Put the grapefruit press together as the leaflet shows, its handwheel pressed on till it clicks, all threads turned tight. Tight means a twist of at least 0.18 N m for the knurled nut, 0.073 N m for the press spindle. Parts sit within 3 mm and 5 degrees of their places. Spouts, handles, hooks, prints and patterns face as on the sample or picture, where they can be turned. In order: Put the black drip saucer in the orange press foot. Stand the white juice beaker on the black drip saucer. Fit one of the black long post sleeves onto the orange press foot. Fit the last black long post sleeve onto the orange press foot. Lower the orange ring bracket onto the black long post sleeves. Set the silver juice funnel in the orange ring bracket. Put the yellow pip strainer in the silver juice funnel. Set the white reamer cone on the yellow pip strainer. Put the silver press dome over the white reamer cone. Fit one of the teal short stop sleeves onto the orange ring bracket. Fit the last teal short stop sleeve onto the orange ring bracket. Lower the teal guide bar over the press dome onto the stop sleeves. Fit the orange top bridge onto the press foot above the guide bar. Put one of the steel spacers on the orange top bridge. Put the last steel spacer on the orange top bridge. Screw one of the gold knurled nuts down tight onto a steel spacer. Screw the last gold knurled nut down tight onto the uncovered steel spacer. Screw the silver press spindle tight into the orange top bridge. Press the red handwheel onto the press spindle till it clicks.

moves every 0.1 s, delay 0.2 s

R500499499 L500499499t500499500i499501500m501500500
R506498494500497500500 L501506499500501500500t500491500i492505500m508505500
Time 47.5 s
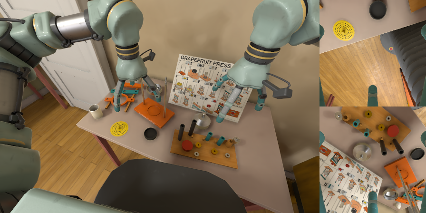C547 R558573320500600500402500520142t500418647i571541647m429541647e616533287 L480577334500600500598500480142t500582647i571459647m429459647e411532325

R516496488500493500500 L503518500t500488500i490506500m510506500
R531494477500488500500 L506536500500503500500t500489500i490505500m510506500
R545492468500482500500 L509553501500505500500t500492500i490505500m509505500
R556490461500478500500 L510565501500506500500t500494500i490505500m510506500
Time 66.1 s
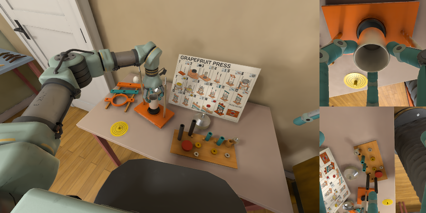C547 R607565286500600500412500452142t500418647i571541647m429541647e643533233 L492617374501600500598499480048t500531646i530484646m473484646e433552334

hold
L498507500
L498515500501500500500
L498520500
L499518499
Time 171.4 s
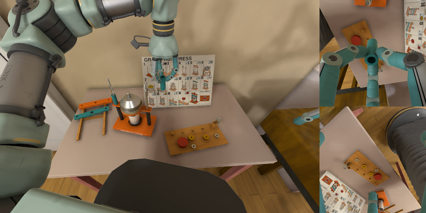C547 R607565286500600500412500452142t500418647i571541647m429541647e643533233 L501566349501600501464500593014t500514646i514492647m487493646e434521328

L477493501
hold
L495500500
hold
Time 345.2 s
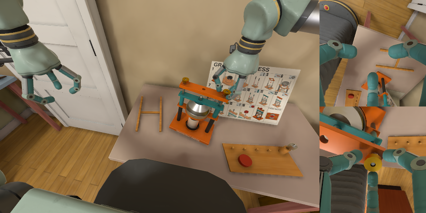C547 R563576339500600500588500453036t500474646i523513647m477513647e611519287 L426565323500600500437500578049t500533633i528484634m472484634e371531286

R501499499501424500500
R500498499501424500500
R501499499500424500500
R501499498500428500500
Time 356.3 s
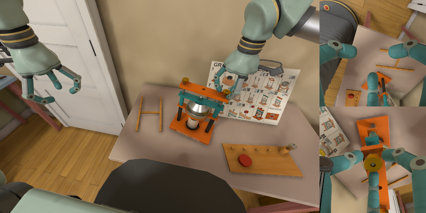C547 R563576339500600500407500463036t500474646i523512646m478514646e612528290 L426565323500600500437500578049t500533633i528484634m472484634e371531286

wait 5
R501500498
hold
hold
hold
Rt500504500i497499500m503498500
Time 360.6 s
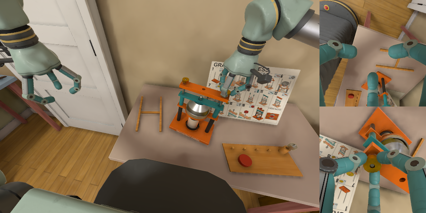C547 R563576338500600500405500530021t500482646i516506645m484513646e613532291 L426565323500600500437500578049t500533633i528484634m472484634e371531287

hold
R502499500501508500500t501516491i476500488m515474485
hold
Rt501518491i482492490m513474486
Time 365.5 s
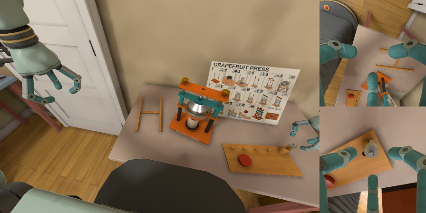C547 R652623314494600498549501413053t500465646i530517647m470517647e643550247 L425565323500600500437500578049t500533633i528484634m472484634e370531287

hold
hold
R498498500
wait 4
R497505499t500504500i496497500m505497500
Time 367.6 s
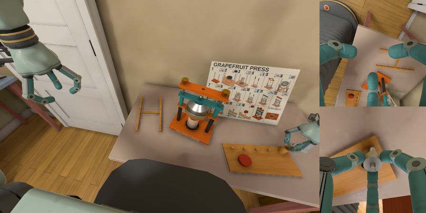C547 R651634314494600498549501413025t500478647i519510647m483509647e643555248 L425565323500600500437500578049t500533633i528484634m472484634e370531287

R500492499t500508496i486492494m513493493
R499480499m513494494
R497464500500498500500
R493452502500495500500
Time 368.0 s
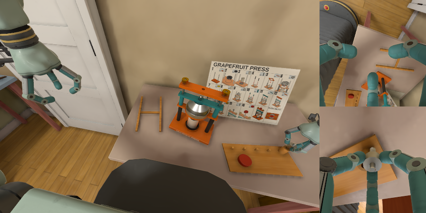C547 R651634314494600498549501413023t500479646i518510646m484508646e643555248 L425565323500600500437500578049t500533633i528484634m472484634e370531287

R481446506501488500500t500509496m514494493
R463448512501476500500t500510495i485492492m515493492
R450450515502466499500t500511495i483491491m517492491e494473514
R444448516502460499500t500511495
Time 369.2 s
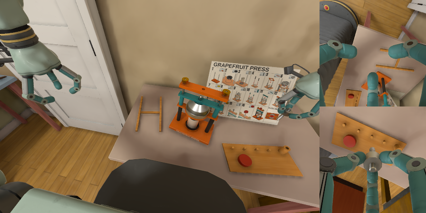C547 R614584324497600499599503488022t500480646i518510646m485508646e636529257 L426565323500600500437500578049t500533633i528484634m472484634e370531287

R442450514501459500500
R439458516501458500500
R436468519502458500500
R433479522502457500500
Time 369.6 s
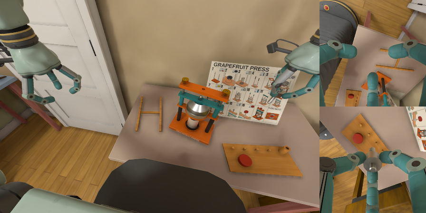C547 R596565329498600499593503536022t500480646i518510646m485508646e627516266 L426565323500600500437500578049t500533633i528484634m472484634e371531287

R431490525501458500500
R429499527501458499500m518493490
R429505528501460499500
R431507527501461500500
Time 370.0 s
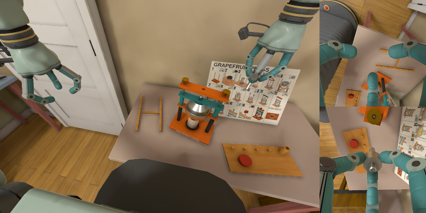C547 R573557336498600500565501576022t500480646i518510646m485508646e613508278 L426565323500600500437500578049t500533633i528484634m472484634e371531287

R442511522501468500500
R460515515501477500500
R478516508501487500500
hold
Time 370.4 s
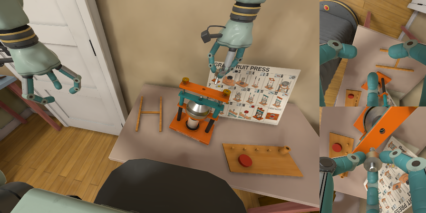C547 R550559345500600499525501597022t500480646i518509646m485509646e595507291 L426565323500600500437500578049t500533633i528484634m472484634e371531286

hold
hold
R501499498
hold
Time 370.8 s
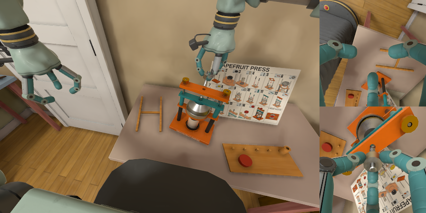C547 R544564348500600500514500599022t500480646i518509646m485509646e591510294 L426565323500600500437500578049t500533633i528484634m472484634e371531286

R501500498
R503506499501500501500
R504512499502500502500
R504515499
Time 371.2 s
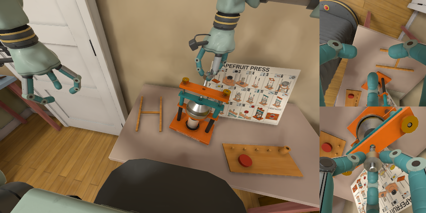C547 R544564348500600500514500599022t500480646i518509646m485509646e591510295 L426565323500600500437500578049t500533633i528484634m472484634e371531286

R503514499
R502511499
R501510499
R500510498
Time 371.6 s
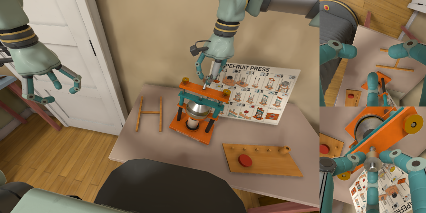C547 R545568348498600502514499599022t500480646i518509646m485509646e594513295 L426565323500600500437500578049t500533633i528484634m472484634e371531286

R500510498
R501507498
hold
hold
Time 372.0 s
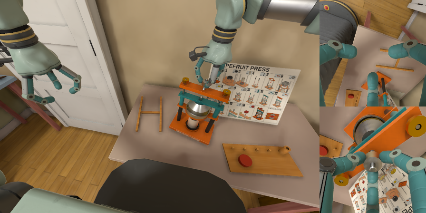C547 R545572348498600502514499599022t500480646i518509646m485509646e595515296 L426565323500600500437500578049t500533633i528484634m472484634e371531286

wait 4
R502499498
hold
R502499498
hold
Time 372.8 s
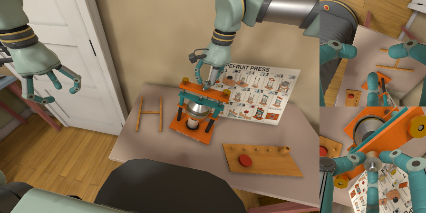C547 R545573348498600502514499599022t500480646i518509646m485509646e595516296 L426565323500600500437500578049t500533633i528484634m472484634e371531286

hold
R501499498500524500500i482492491m517493491
R501499498500547500500
R501499497500567500500
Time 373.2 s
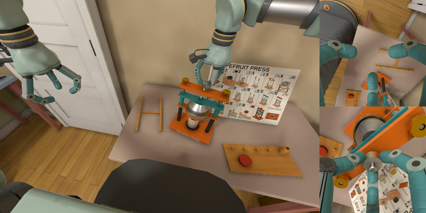C547 R546573348498600502514499599022t500480646i518509646m485509646e596516296 L426565323500600500437500578049t500533633i528484634m472484634e371531286

R501499497500572501500
R500498497500573501500
R500498498500573501500
R500498498500573500500e497508505
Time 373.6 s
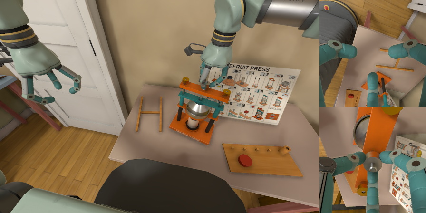C547 R546574348499600502576499565022t500480646i518510646m485509646e596516296 L426565323500600500437500578049t500533633i528484634m472484634e371531286

R499499498500573500500
R499499498500573500500
R500499498500573501500
R500499499500573501500
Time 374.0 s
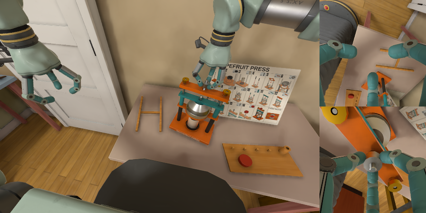C547 R545574347501600502599499486022t500480646i518510646m485509646e596518297 L426565323500600500437500578049t500533633i528484634m472484634e371531286

R500499499500574500500
R500499499500574500500
R500499499500574500500
R500499499500573500500e498513506
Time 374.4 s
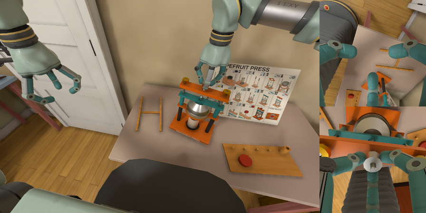C547 R545574347502600501554500416022t500480646i518510646m485509646e595521298 L426565323500600500437500578049t500533633i528484634m472484634e371531286

R501499499500573500500
R501499499500573500500
R502499500500573500500
R502499499500573500500
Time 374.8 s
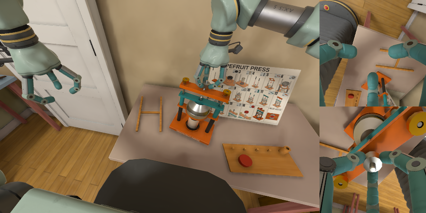C547 R545574348501600499473500404022t500479646i517510646m485508646e595524300 L426565323500600500437500578049t500533633i528484634m472484634e371531286

R502499499500573501500
R502499499500574501500
R503499499500574501500e500517505
R503499498500573500500
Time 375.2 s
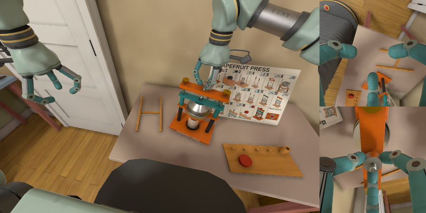C547 R545574348500600499410499457022t500480646i517510646m485509646e595528301 L426565323500600500437500578049t500533633i528484634m472484634e371531286

R503499498500573500500
R503499498500573500500
R503499497500573500500
R502499497500573500500
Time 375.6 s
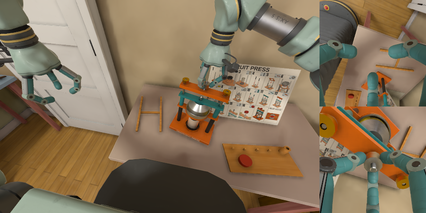C547 R545574348499600499408499540022t500480646i517511646m485509646e596533302 L426565323500600500437500578049t500533633i528484634m472484634e371531286

R502499497500569500500
R502499497500550501500i483490491
hold
R501498498500509500500
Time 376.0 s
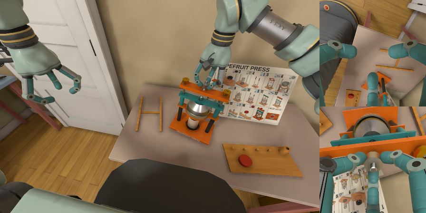C547 R546574348498600501467499594022t500481645i518511646m485510646e596538303 L426565323500600500437500578049t500533633i528484634m472484634e371531286

R501498498
hold
hold
Rt500505498i491495496m509495496
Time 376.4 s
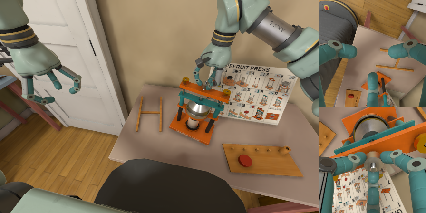C547 R546574348498600501481499598023t500480645i518511647m485510646e596540303 L426565323500600500437500578049t500533633i528484634m472484634e371531286

Rt500499500i499500500m501500500
Rt500498500i501501500m499501500
R501499498500495500500t500497500i502501500m498501500e497503502
R501499499500475500500t500497500i503501500m497501500
R500500499500452500500t500498500m497501500
R500499499501435500500m497502500
R500499499501428500500t500499501m496502500
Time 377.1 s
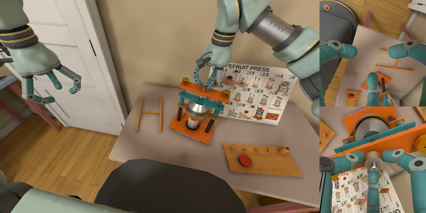C547 R546574348498600501474499597029t500477646i521513647m483511647e596540303 L426565323500600500437500578049t500533633i528484634m472484634e371531286

R500498499501426499500t500498501
R500498498500425499500
R499498498500425499500
R499499498500425499500t500499500m499500500
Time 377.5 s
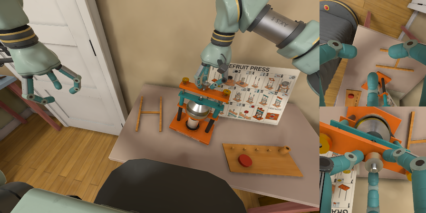C547 R545574348498600500414499550034t500475646i522513647m479513647e596535302 L426565323500600500437500578049t500533633i528484634m472484634e371531286

R500499498500425500500e497488498
R501499498501425500500
R501499497500425500500
R501499498501425500500
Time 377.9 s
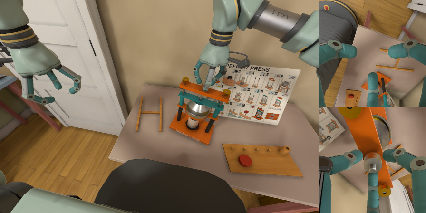C547 R545574348500600499403500477036t500474647i522513647m478514647e595529301 L426565323500600500437500578049t500533633i528484634m472484634e371531286

R501499498500424500500
R501499498501424500500
R501498498500425500500
R501498498501425500500e499495499
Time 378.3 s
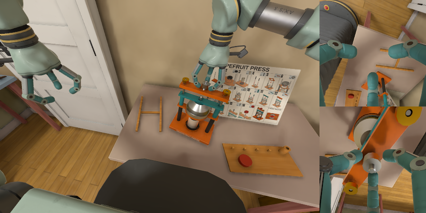C547 R545574348501600500455500411036t500474647i522513647m478514647e595525300 L426565323500600500437500578049t500533633i528484634m472484634e371531286

R501498498500425500500
R501499498500425500500
R502499498500425500500
R501499498500425500500
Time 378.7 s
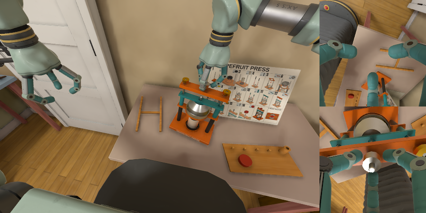C547 R545574348501600501550500413036t500474647i522513647m478514647e596522299 L426565323500600500437500578049t500533633i528484634m472484634e371531286

R501499499500425500500
R501499499500425500500
R501498499500425500500
R501499499500425500500
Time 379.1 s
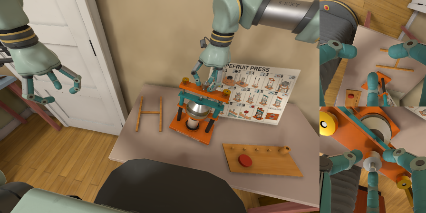C547 R545574348500600501596500472036t500474647i522513647m478514647e595519297 L426565323500600500437500578049t500533633i528484634m472484634e371531286

R501499499500425500500
R501499499500424500500
R501498499500424500500
R501499498500429499500
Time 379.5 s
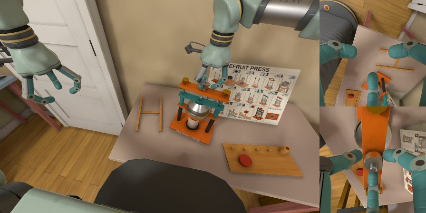C547 R545574348500600500577500564036t500474647i522513647m478514647e595517297 L426565323500600500437500578049t500533633i528484634m472484634e371531286

R501499499501449499500
hold
R501499498500491500500
R501499498
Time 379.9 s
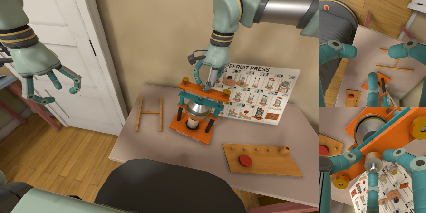C547 R545574348500600501507499600036t500474647i522513647m478514647e594515296 L426565323500600500437500578049t500533633i528484634m472484634e371531286

hold
hold
Rt500505500i495497500m505497500
hold
Rt500505500m505497500
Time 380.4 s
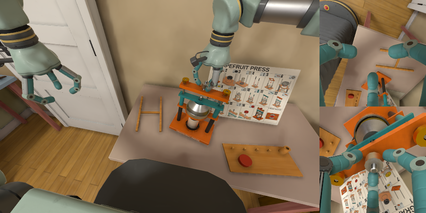C547 R545574348500600501499499600036t500474647i522513647m478514647e594515296 L426565323500600500437500578049t500533633i528484634m472484634e371531286

R501499499500504500500t500502499i496498498m503498498
R501499499500524501500t500504497i491495495m507495496
R501499498500547501500t500501500i498499499m501499500
R501498498500566501500t500502500i495498498m503498499e501508503
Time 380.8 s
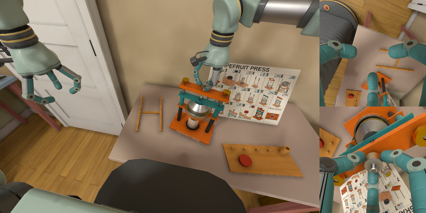C547 R545574348500600501499499600026t500479646i519511647m482511647e594515296 L426565323500600500437500578049t500533633i528484634m472484634e371531286

R501498498500573500500t500507498i489495496m509495496
R501499498500575500500t500511495i483491492m515491492
R501499498500575500500m514492493
R501499498501575500500t500509496i485493493m512494494
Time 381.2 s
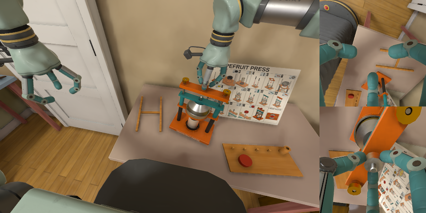C547 R545574348500600500558500581024t500480646i519510647m483510646e595516296 L426565323500600500437500578049t500533633i528484634m472484634e371531286

R501499498501575501500t500508497i486494494m510494495
R501499498500575501500i487495494m510495495
R502499499500576501500t500507497i488495495m509495496e501511505
R502499499500576501500m509496496
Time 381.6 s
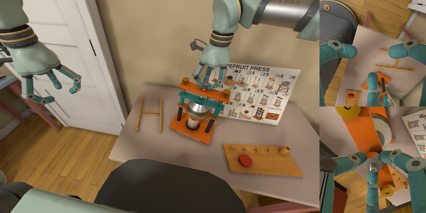C547 R545574348500600501600500508023t500480646i518509647m484509646e595518297 L426565323500600500437500578049t500533633i528484634m472484634e371531286

R502499499500576500500t500507497i489496495m508496496
R502499498500575500500t500507497
R502499498500575500500i491496496m509497496
R502499498500575500500
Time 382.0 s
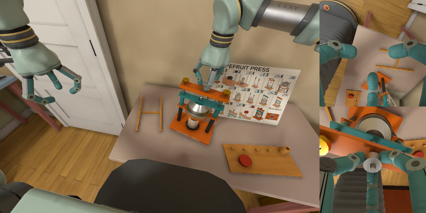C547 R545575348500600501570501428023t500480646i518509647m483509646e596522298 L426565323500600500437500578049t500533633i528484634m472484634e371531286

R502499498500575501500
R502499498500575501500t500508497i490495496m510497496e499513505
R502499498500576501500
R502499498500576500500
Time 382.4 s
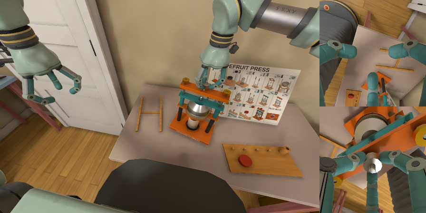C547 R545575348500600501490501400023t500480646i517510646m483509646e596524299 L426566323500600500437500578049t500533633i528484634m472484634e371531286

R502499497500576500500
R501499497500575500500
R501499497500575501500t500505498i492494496m509496496e498517506
R501499497500575501500i493495496m509497496
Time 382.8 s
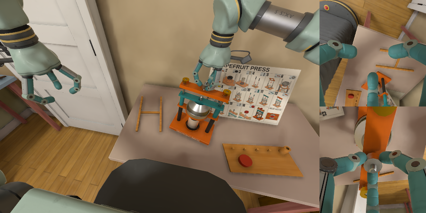C547 R545575348500600501417501444023t500481646i517510647m482510646e597528300 L426565323500600500437500578049t500533633i528484634m472484634e371531286

R501499497500575501500t500504498i493495497m508497497
R501499498500575501500
R501499498500575501500
R501499498500575501500i492495496m508495496
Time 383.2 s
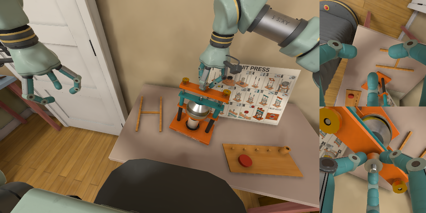C547 R545575348500600501404500527024t500481646i518510647m483511646e597533301 L426565323500600500437500578049t500533633i528484634m472484634e371531286

R501499498500571501500
R501499498500551500500
R501499498500528500500t500505498i490495495m508494496
hold
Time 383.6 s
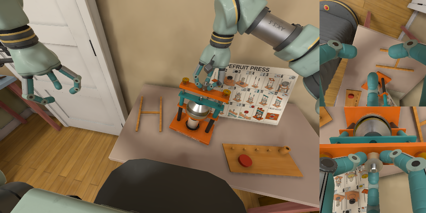C547 R545575348500600501458499591024t500481646i518510647m483511646e596538303 L426565323500600500437500578049t500533633i528484634m472484634e371531286

Rt500504498i491497496m506495497
Rt500505498i490496496m508495496
Rt500506498i488495495m510494496
Rt500503499i494497498m505497498
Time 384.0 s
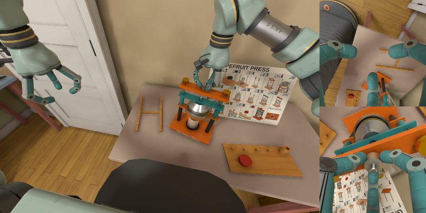C547 R545575348500600501482499598024t500481646i518510647m483511646e596539303 L426565323500600500437500578049t500533633i528484634m472484634e371531286

R501498498500499500500t500499500i500499500m500499500
Rt500498500i501501500m499501500
Rt500497500i502501500m498501500
R501499498500487500500t500496500i503502500m497502500
R501499499500464500500
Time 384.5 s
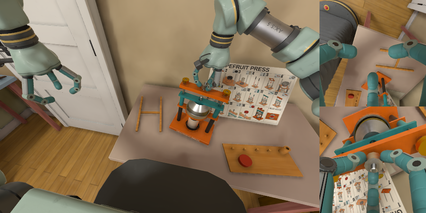C547 R545575348500600501481499598026t500480646i520511647m482511647e596539303 L426565323500600500437500578049t500533633i528484634m472484634e371531286

R501499499500442500500m497501500e499490499
R500499499500430500500t500498500i501501499
R500499499500426500500m498500500
R500499499500425500500
